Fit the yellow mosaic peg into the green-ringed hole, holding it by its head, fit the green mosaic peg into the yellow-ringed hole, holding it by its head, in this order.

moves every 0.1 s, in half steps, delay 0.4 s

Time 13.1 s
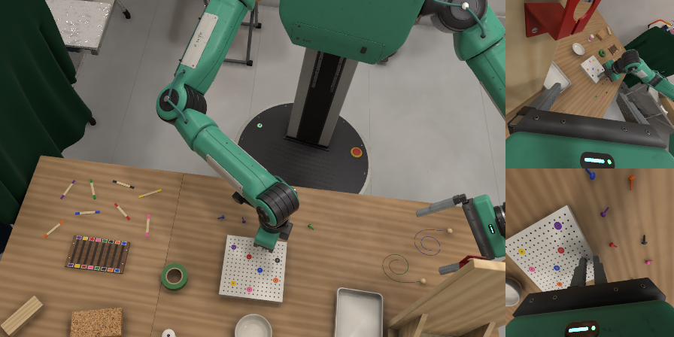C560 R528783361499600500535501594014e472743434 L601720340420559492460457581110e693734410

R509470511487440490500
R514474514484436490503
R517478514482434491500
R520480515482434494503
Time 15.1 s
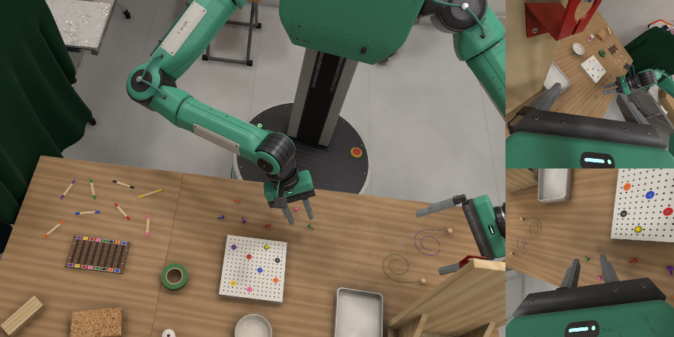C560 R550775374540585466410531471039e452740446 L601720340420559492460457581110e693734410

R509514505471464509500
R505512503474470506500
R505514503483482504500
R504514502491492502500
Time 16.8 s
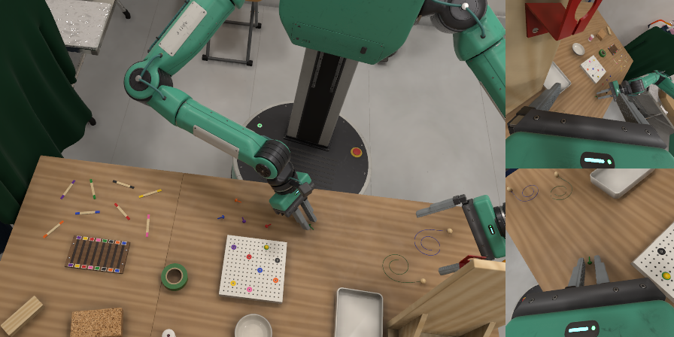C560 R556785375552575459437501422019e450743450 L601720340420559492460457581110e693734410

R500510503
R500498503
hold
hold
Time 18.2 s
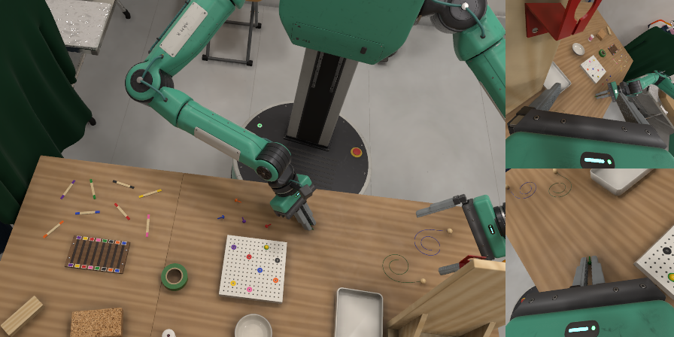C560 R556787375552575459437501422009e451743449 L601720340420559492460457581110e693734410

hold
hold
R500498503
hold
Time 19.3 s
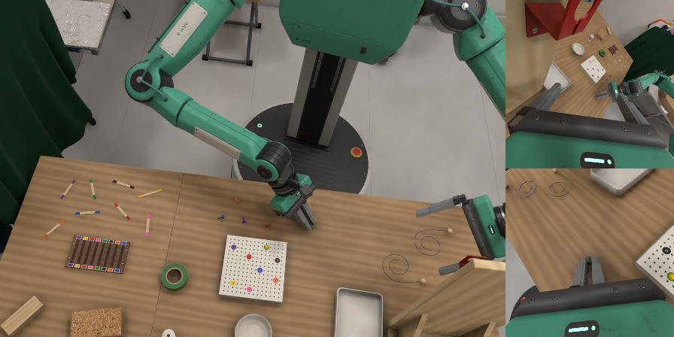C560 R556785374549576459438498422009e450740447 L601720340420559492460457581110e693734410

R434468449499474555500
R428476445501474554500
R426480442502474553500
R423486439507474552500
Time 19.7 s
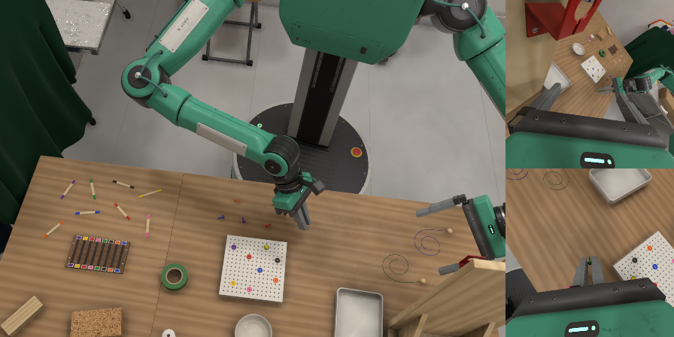C560 R549776368530587460452477415009e452725437 L601720340420559492460457581110e693734410

R422494440510474549500
R423500442513474549500
R428504445515474550500
R434508449518472550500
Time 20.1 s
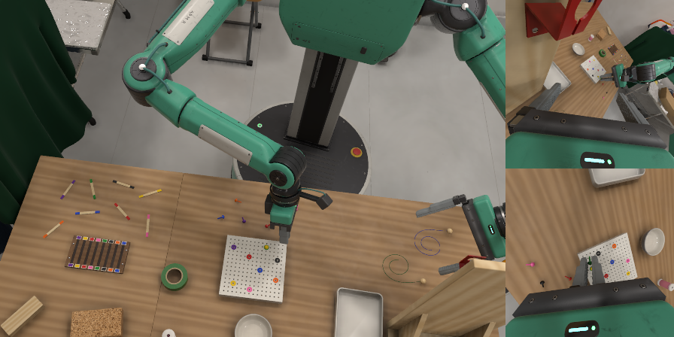C560 R534772356502593464482465408009e457711429 L601720340420559492460457581110e693734410

R444512455520474546500
R456514466519478541500
R469516479518482534500
R480516488515486527500
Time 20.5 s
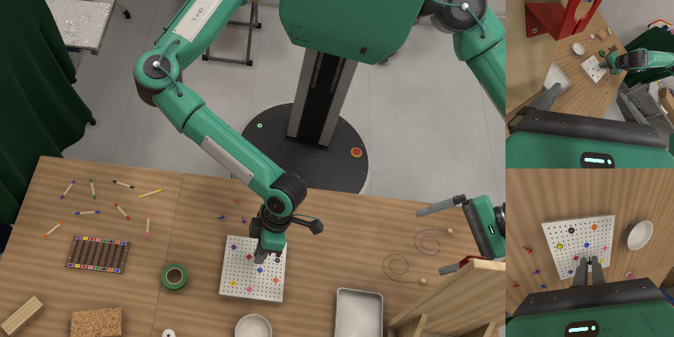C560 R518772343474592472512474404009e467704422 L601720340420559492460457581110e693734410

R489514493510490518500
R493514498506494510500
R494510499
hold
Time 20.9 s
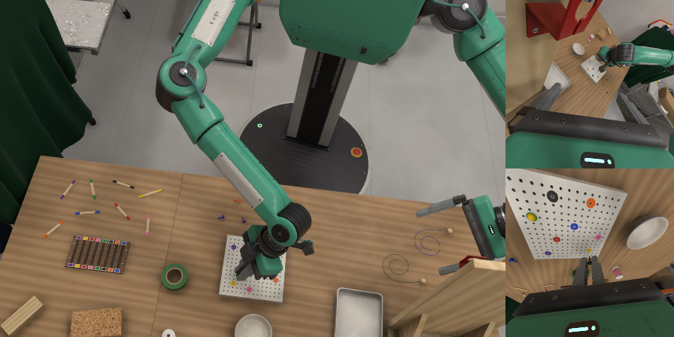C560 R510776336453586479531494405009e479703417 L601720340420559492460457581110e693734410

hold
hold
R500502503
R498506504
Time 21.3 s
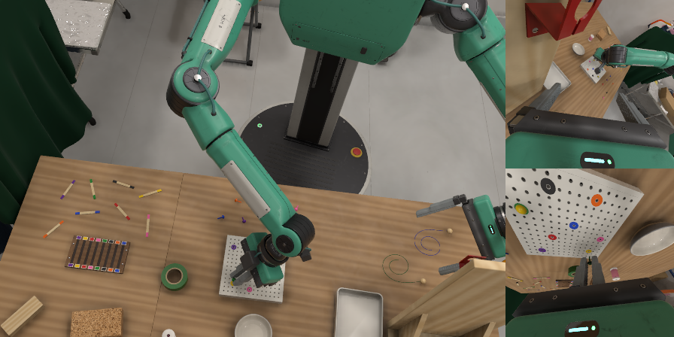C560 R508778335448583481535500406009e481704416 L601720340420559492460457581110e693734410

R497508503
R497506503
hold
hold
hold
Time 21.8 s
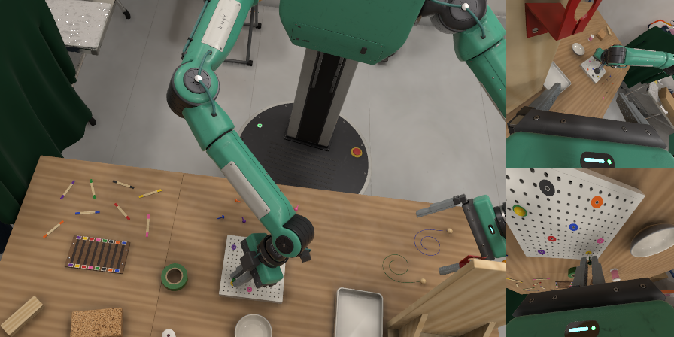C560 R508779335448583481535500406009e482705416 L601720340420559492460457581110e693734410

R500500503
hold
R500502503
R498504501
R497506503
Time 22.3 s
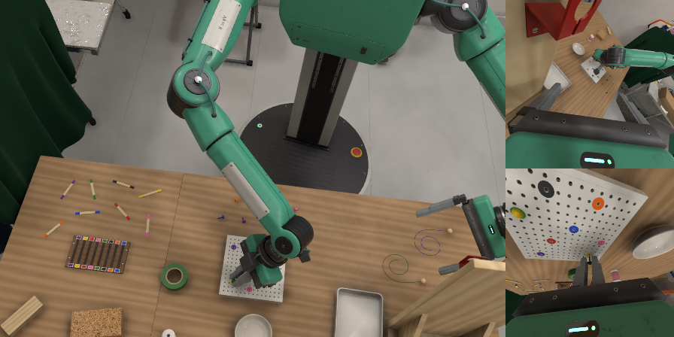C560 R508780335448583481535500406009e482705416 L601720340420559492460457581110e693734410

R498504504
R500504503
R500500503
hold
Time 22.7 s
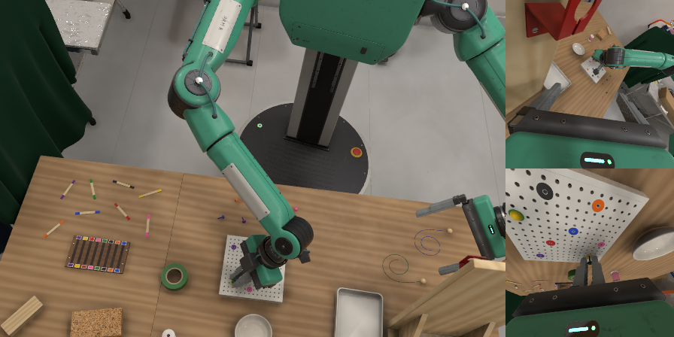C560 R508781335448583481535500406009e482706416 L601720340420559492460457581110e693734410

hold
R500500503505500488500
R500502503508500475500
R498504501510500468500
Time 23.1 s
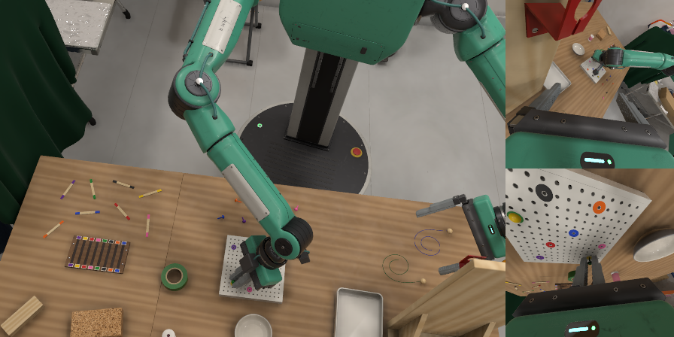C560 R508782335448583481535500406009e482706416 L601720340420559492460457581110e693734410

R498504501511500470500
R500502503511500470500
R500500503511500470500
R498500501511500470500
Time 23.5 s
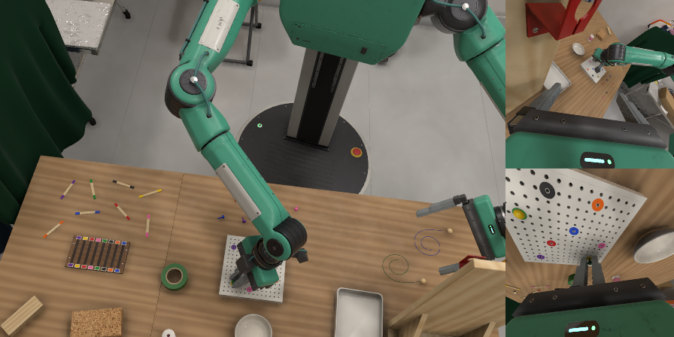C560 R508782335460590485535500406009e478707418 L601720340420559492460457581110e693734410

R498500501511500470500
R498502501510500468500
R497504503510500471500
R497504503506500482500
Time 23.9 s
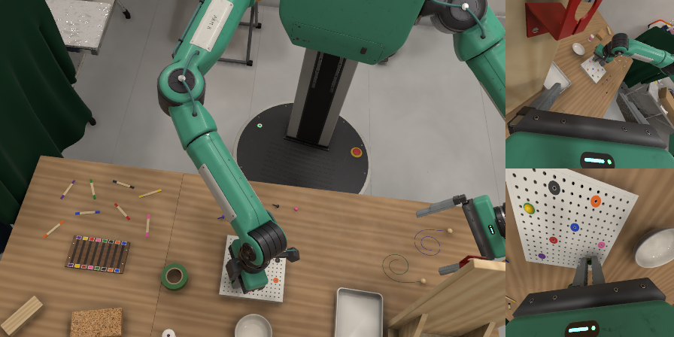C560 R508783335481598494534500406009e475709419 L601720340420559492460457581110e693734410

R497506503
hold
R500502503498500501510
R498498504498500501505
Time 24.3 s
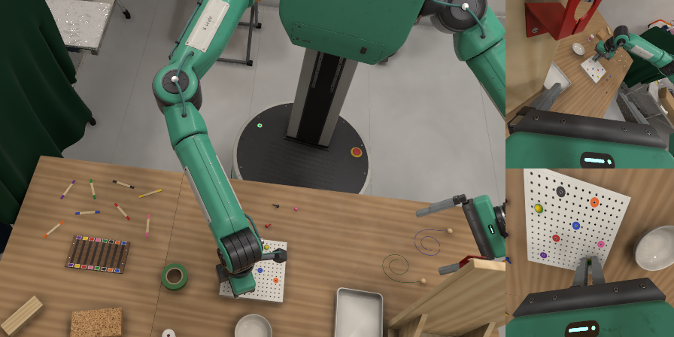C560 R509784335500600500535500406009e473712421 L601720340420559492460457581110e693734410

R498494504
R498486501
R499480506
R496484514
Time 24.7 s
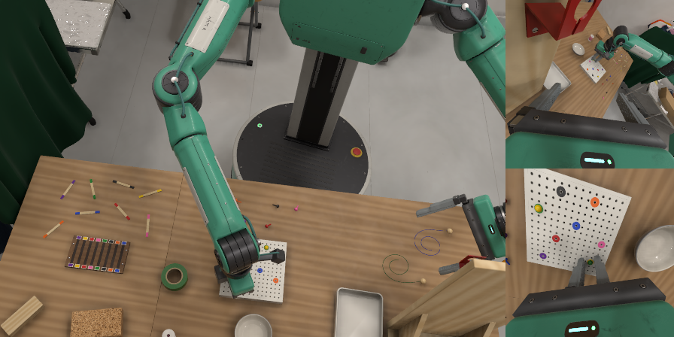C560 R508784336500600500535500406014e473713421 L601720340420559492460457581110e693734410

R493494519
R492504515
R496508508
R501506504
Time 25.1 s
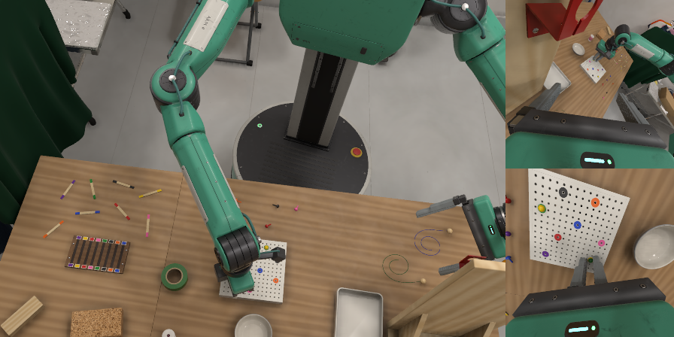C560 R508782336500600500535500406014e471711421 L601720340420559492460457581110e693734410

hold
hold
hold
R498480504
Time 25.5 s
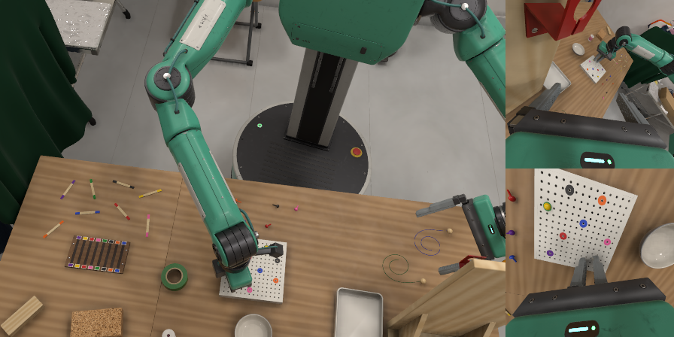C560 R507783338500600500535500406014e469712422 L601720340420559492460457581110e693734410

R498460510500500500513
R498440520493500501500
R498432533484500500520
R499432545477500501500
R499438558473500499513
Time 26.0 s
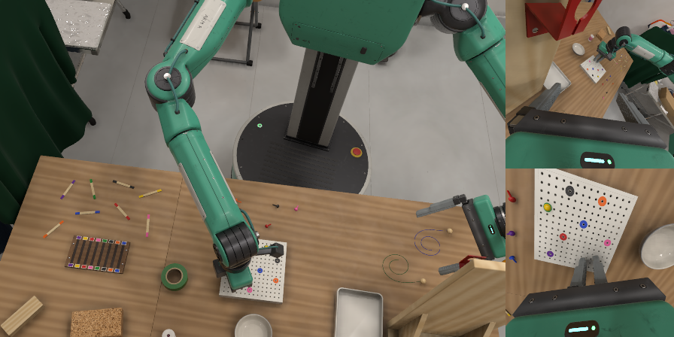C560 R508781338500600500535500406014e468710423 L601720340420559492460457581110e693734410

R500446565472500500500
R501454567469500500507
R502466558472500500500
R500476550474500501500
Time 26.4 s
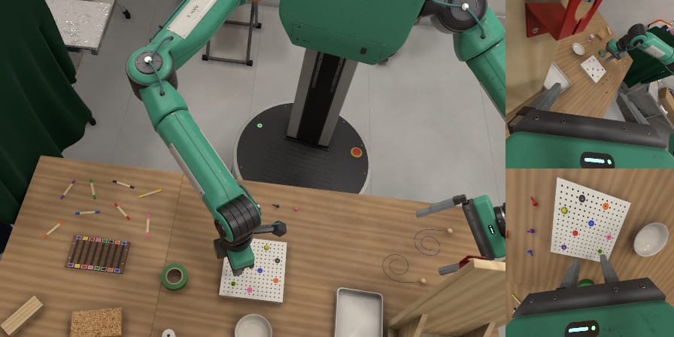C560 R508767345499599487535488407050e453703431 L601720340420559492460457581110e693734410

R500484534477500501500
R501490523482500500500
R500494513486500499500
R499496506492500499500
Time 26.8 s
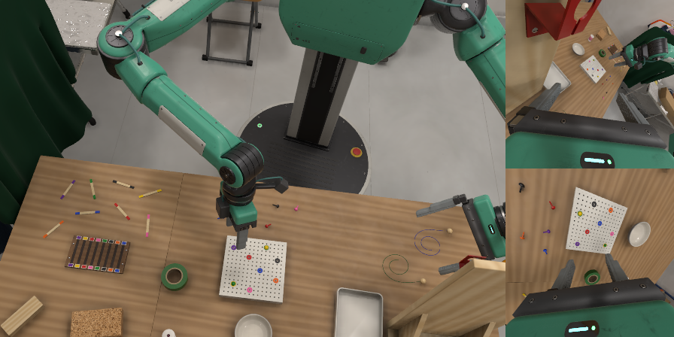C560 R508759358499594466535469412060e440701442 L601720340420559492460457581110e693734410

R500498503494500499500
hold
hold
hold
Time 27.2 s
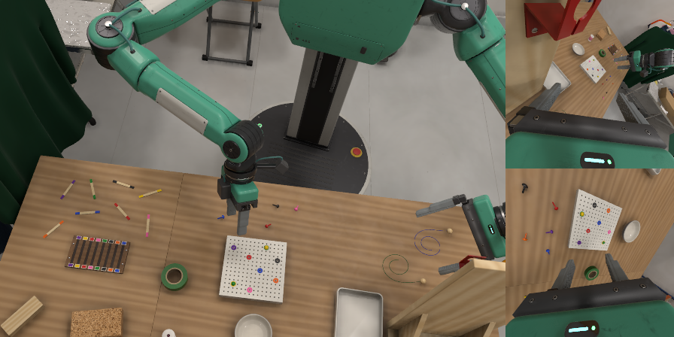C560 R508757362499589454535457416060e436702446 L601720340420559492460457581110e693734410

hold
hold
hold
hold
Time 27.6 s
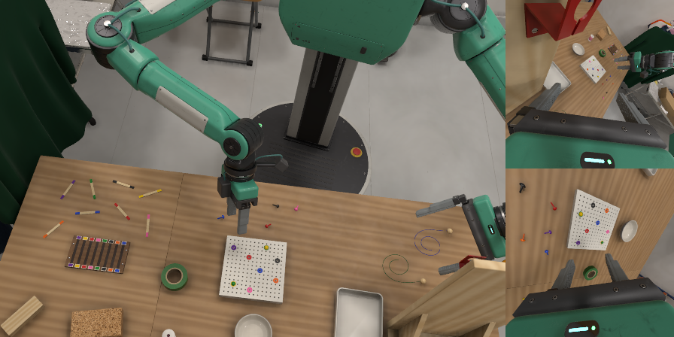C560 R508757362499588453535456417060e436702446 L601720340420559492460457581110e693734410

hold
hold
hold
hold
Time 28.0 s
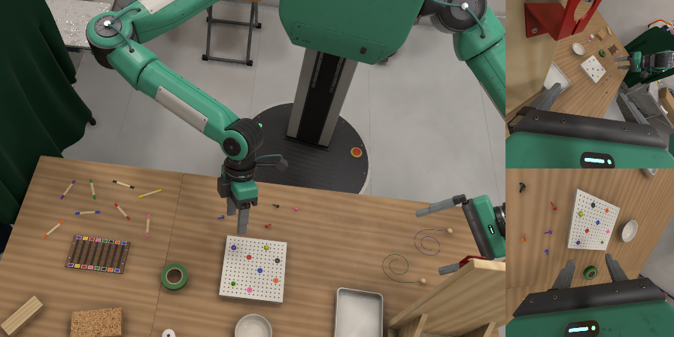C560 R508757362499588453535456417060e436702446 L601720340420559492460457581110e693734410

hold
hold
hold
hold
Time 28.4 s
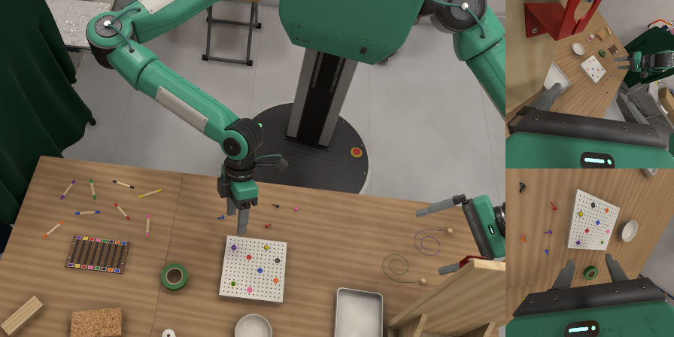C560 R508757362499588453535456417060e436702446 L601720340420559492460457581110e693734410

done
